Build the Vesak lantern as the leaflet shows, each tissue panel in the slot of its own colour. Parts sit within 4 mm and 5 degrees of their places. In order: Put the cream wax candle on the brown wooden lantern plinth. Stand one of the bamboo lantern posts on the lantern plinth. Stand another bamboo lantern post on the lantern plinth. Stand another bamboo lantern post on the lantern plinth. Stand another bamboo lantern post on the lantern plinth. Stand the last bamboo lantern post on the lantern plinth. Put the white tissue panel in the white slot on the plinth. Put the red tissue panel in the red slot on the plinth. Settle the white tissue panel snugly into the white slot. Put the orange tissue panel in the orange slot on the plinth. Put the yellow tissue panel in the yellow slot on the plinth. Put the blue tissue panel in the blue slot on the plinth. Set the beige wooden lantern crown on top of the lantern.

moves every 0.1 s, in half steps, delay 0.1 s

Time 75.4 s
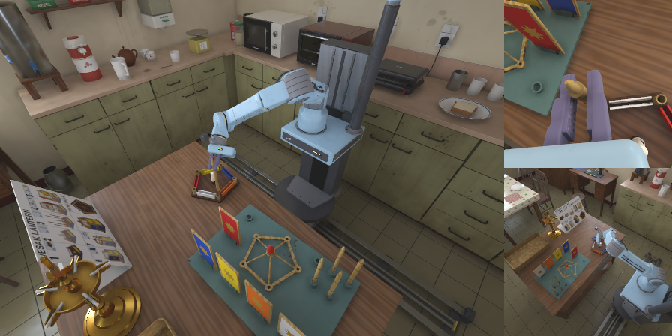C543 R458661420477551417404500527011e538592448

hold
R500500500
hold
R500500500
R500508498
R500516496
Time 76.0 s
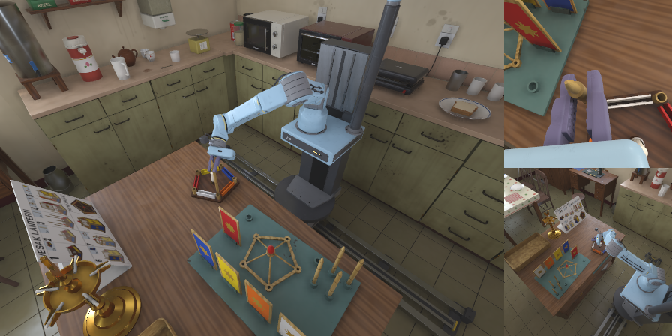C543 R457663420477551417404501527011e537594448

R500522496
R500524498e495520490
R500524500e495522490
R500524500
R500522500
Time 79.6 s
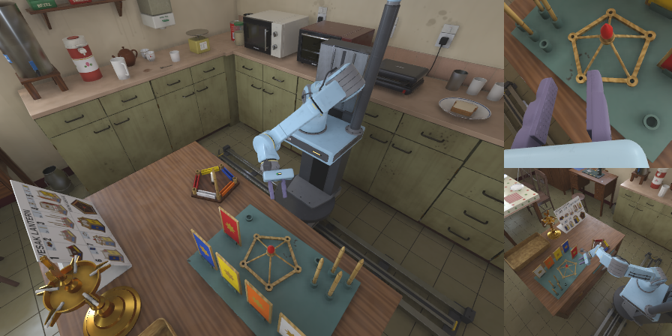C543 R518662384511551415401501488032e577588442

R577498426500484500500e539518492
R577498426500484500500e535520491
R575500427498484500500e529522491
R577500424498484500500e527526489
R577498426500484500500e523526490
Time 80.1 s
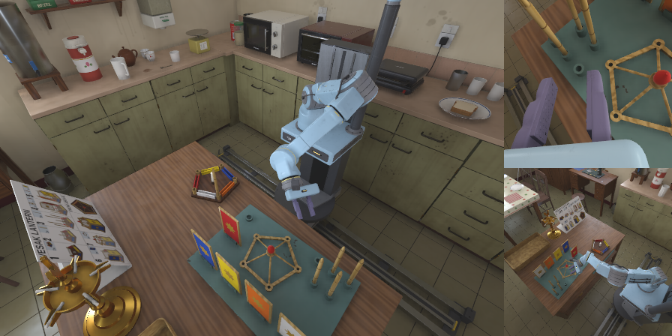C543 R539662364524551417404501473032e587593440

R570498431500484500500e519528488
R557498444500488500500
R541500462500492500500
R520498482
R505500493500498500500
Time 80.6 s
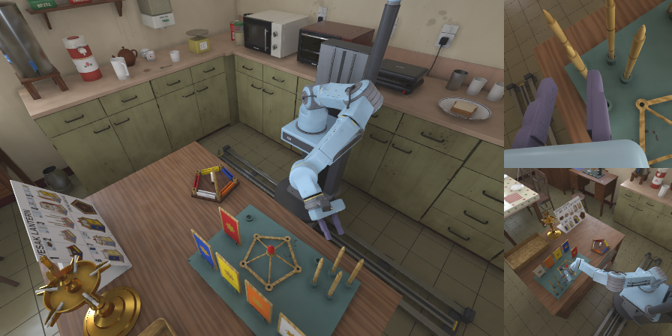C543 R558662345535551421408501460032e592599437

hold
hold
R505518491
R512534481
R517542472
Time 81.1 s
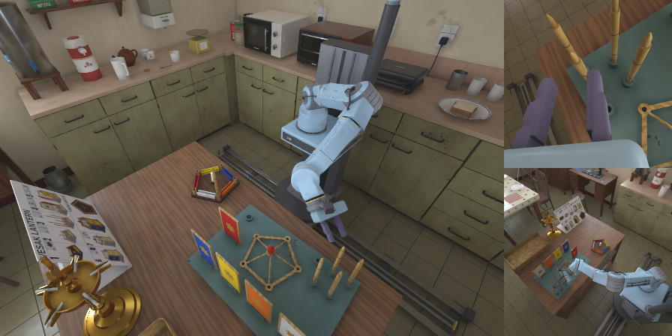C543 R559663343536551422409501459032e591601436

R521540470498500500500
R523532470e507540487
R519524472e505534489
R513512485e506518495
hold
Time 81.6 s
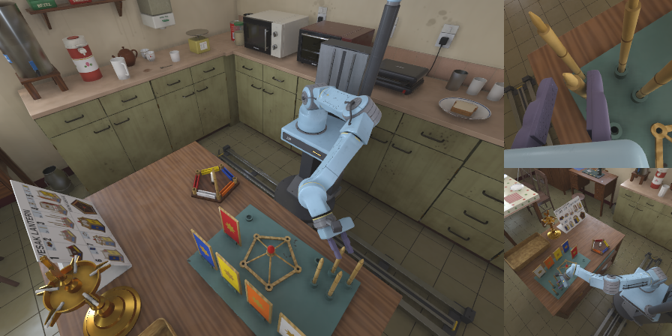C543 R565673335536551422409501459032e592611433

hold
R498500500500500500468
hold
hold
hold
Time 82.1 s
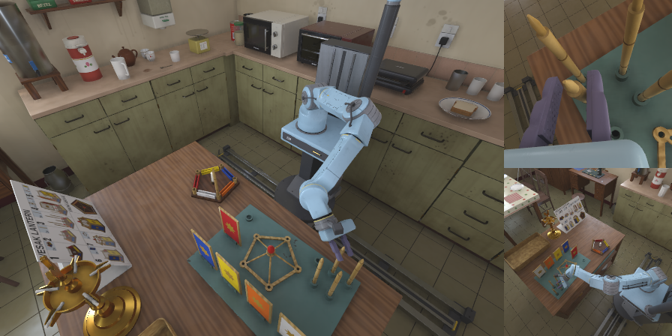C543 R565673335536550421409501459021e593612432

hold
hold
hold
hold
R500486500
R500470500
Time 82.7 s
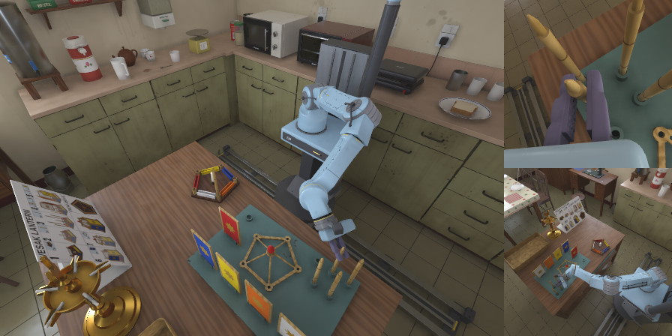C543 R565673335536550421409501459011e593612432

R500456500
R496450504
R478454526500504500500
R459462550500508500500e504454520
R442478568500508500500e498456520
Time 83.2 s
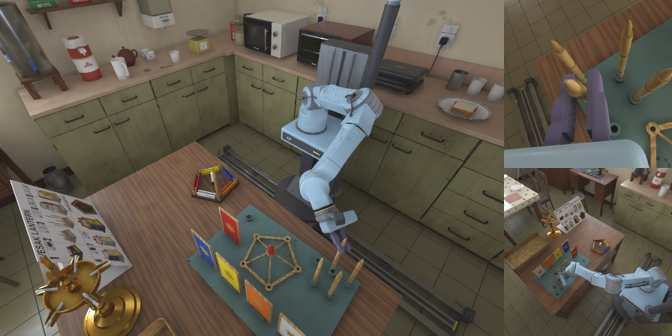C543 R563662337535550421408501460011e592603435

R437490576502510500500e490458519
R433496579502512500500e484460518
R433498581500510500500e479462516
R433498579500510500500e475466514
R431498579500512500500e471470515
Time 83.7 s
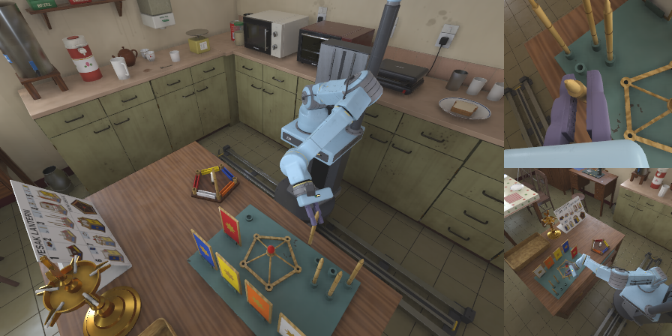C543 R546659358527550418405501469011e590592441

R433498581500512500500e467472515
R433498579500510500500e463474514
R431498581502510500500e459474514
R431498581502512500500e457476514
R431496579500512500500e455478514
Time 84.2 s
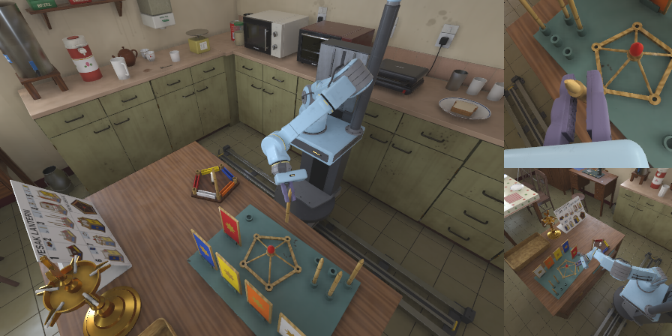C543 R528658380518551416402501479011e580584445

R433498579500510500500e451482515
R431498581500510500500e447482515
R433496581500510500500e445484517
R433496579500512500500e445486517
R431498581502512500500e442488520
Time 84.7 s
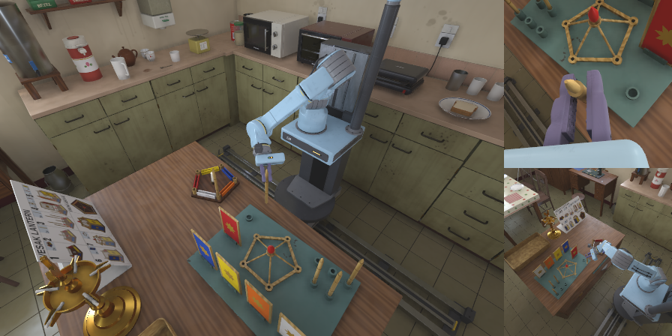C543 R509657402509550414401500490011e567579449

R431498581500512500500e438490522
R433498579500510500500e438492524
R433496579500510500500e438494526
R433496581500512500500e438496526
R439500574500510500500
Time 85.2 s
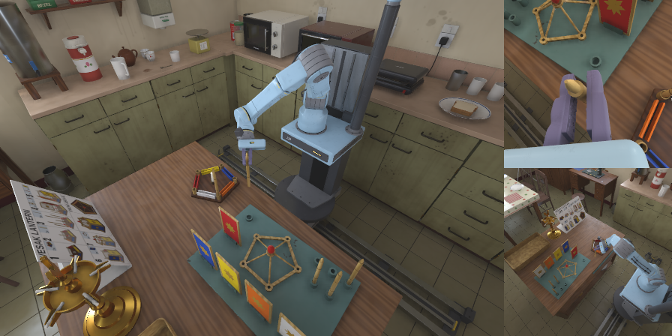C543 R490656424500550414400500500011e550576455

R446504565502508500500
R451510557502508500500
R460518548500508500500
R473530533
R485534515500502500500
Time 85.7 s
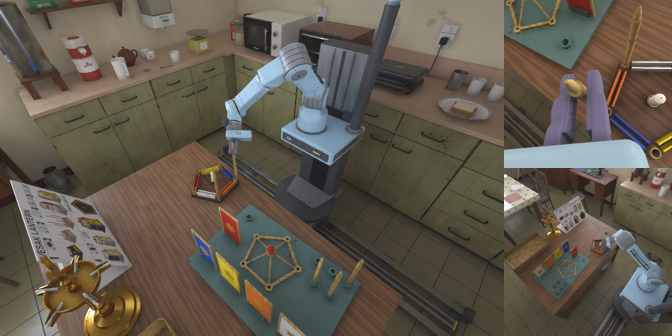C543 R476658441492551414400500509011e535577461

R494524505
hold
hold
hold
R500508502
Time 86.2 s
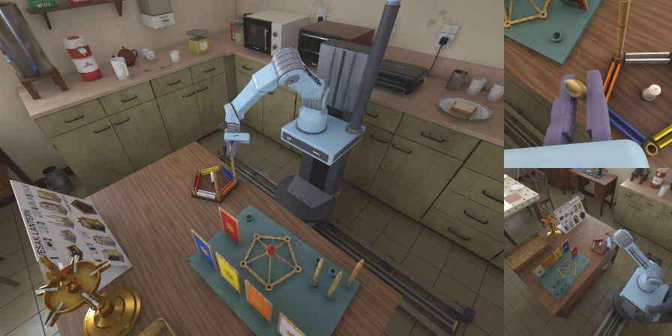C543 R474663444492551414400500510011e531580461

R502516502e493516491
R500522500
R500524500498500500500
R500524502
R500524500
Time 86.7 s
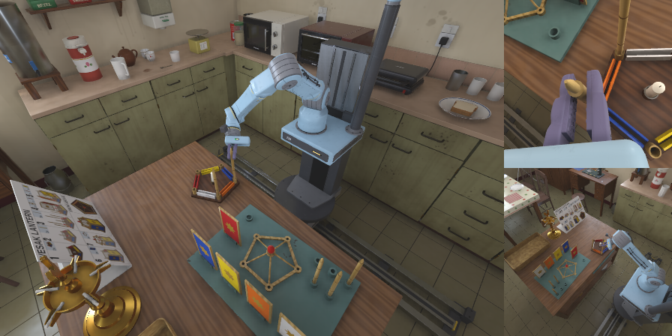C543 R474668444491550414400500510011e528584459

R502522498
R500520498
R500512500
hold
hold
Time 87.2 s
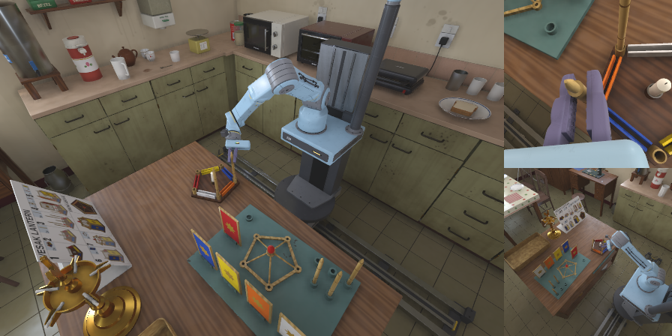C543 R474673444491550414400500510011e526587458

hold
hold
hold
hold
R500502500502500498516
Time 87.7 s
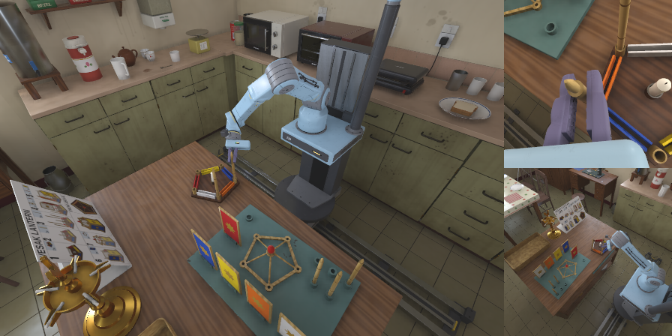C543 R474673444491550414401500510011e526587458

hold
R500500500500500500500
hold
hold
R496500502
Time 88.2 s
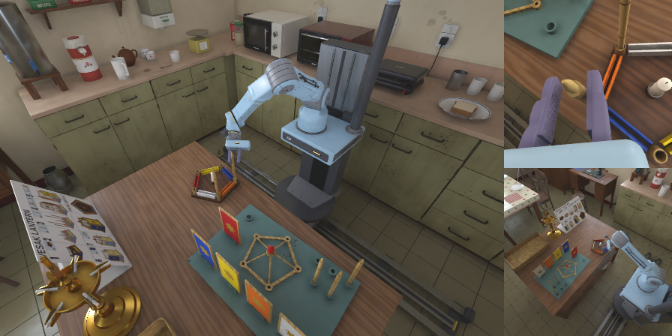C543 R474673444492550414400501510027e526587458

R492498505
R493490513
R498482520
R501472534
R504464542
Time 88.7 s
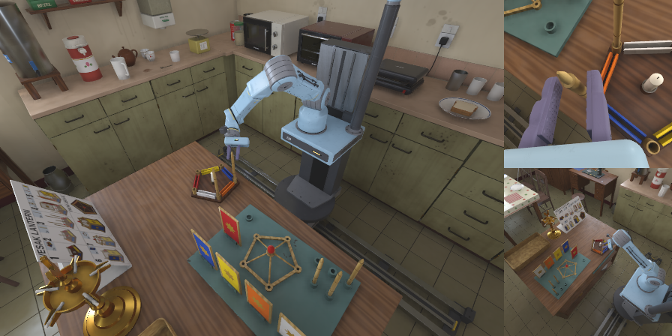C543 R473670447492550414401501510027e525586461

R531464535500498500500
R570474519500496500505e538456514
R589484487500494500500
R590494455500492500500
R584500434500492500500
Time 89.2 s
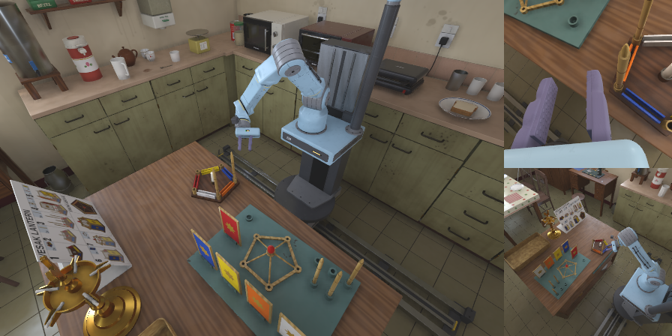C543 R488663451494550414400500507032e531575466

R579500424500492500500
R573498419500492500500e587500462
R568498415500494500500
R566500413500494500500
R562500416500494500500
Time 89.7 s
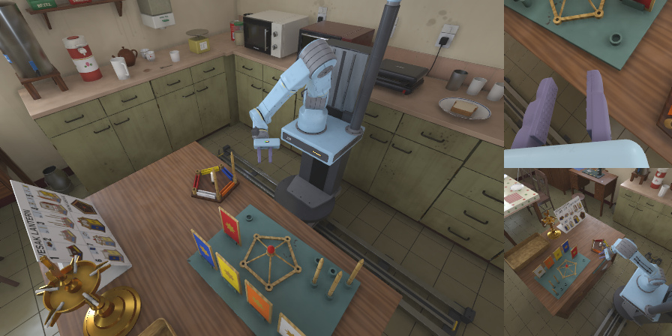C543 R509663429500550414400500500032e554573457

R562500412500492500500
R562498412500492500500e578512478
R560498410500494500500
R560500410500494500500
R560500412500494500500
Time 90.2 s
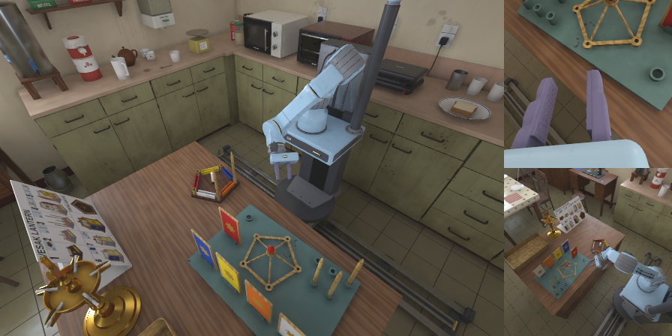C543 R526663405506551414400501493032e575576451

R558498412500494500500e559520488
R558498410500492500500e553524487
R558500408500492500500e547524489
R556500412500494500500e541526490
R558498410498494500500e539526488
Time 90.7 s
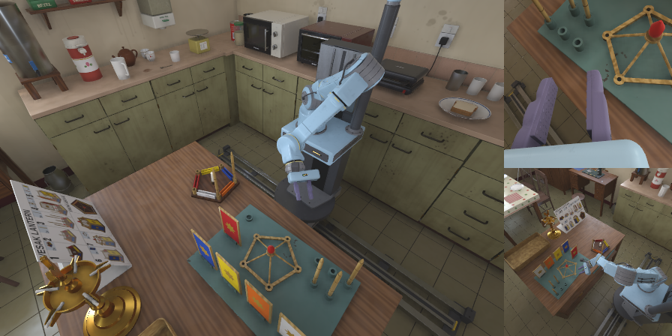C543 R542663380512551415401501487032e591582447

R558498410500494500500e533528487
R558498410500494500500
R558498410500492500500
R558498410500492502500
R556500412498494502500e514540481
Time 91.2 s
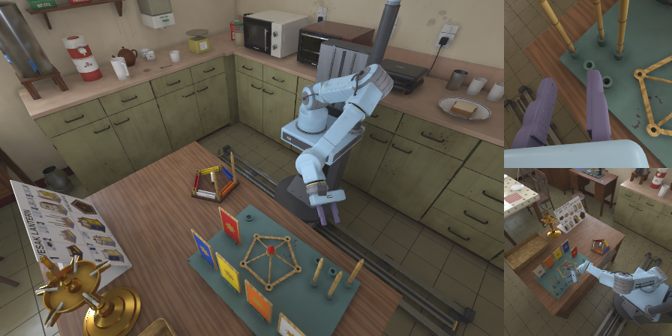C543 R558662355518551416402501480032e599589444

R554500414498494500500e510544479
R544498430500494500500e502536482
R531498449500496500500
R515500472
R503500490
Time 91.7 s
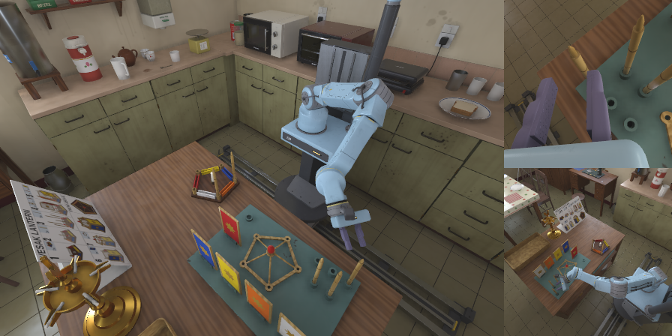C543 R570662336522551417403501476032e601599439

hold
hold
hold
hold
R505516489
R510534479
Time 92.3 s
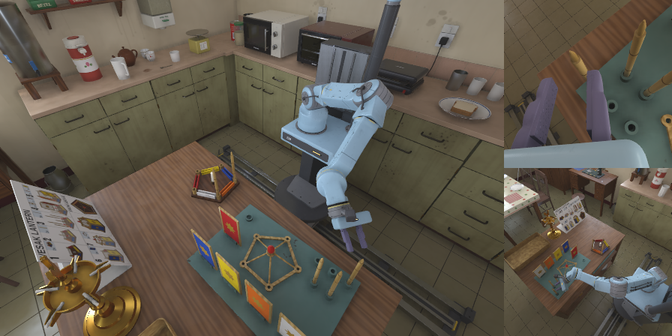C543 R570662336521551417403501476032e601600439

R513544469
R515540464
R517532464
R515522470
R508510483
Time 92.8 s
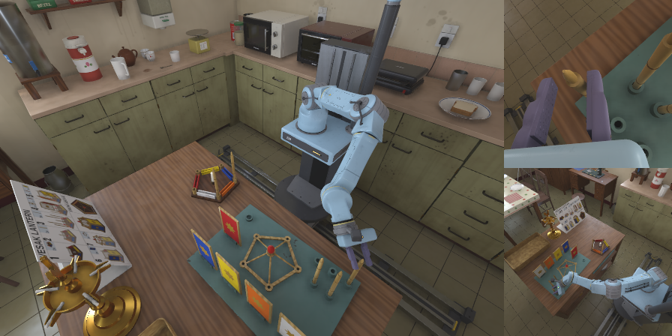C543 R574672327521551417403501476032e599610434

hold
hold
R500500500500498500468
hold
R500500500500500500500
